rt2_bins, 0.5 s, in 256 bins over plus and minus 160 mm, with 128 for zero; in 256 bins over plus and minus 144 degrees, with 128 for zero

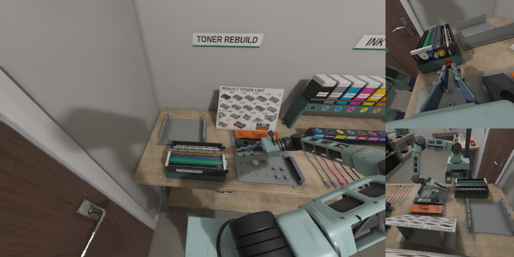R 437 -87 961, -1 91 -41, 100 1 0, 10. Base. Camera 2 141 1560, 71 6 -70, 8 -100 0

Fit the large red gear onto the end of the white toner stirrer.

0 133 154 129 134 128 128 240 128 128 128
